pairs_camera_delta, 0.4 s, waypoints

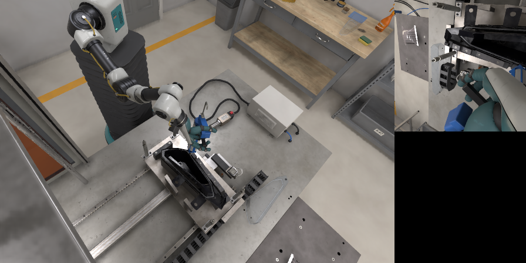R 55 23 846, 96 9 26, -22 79 57, 64, tips 18 13 125, 27 101 124, 4 81 119, -18 59 116, -33 72 112. Base. Camera 1182, 11 -50 -86

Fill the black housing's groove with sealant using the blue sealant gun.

position x=+1 y=-7 z=+8 rotation rx=+0.9 ry=-0.7 rz=+1.4 grip=-15 thumb thumb_x=-4 thumb_y=+14 thumb_z=-1 index index_x=-1 index_y=+1 index_z=+1 middle middle_x=+0 middle_y=+0 middle_z=+0 ring ring_x=+3 ring_y=-10 ring_z=-4 little little_x=+6 little_y=-6 little_z=+0 | base forward=+0 left=+0 turn_left=+0.0
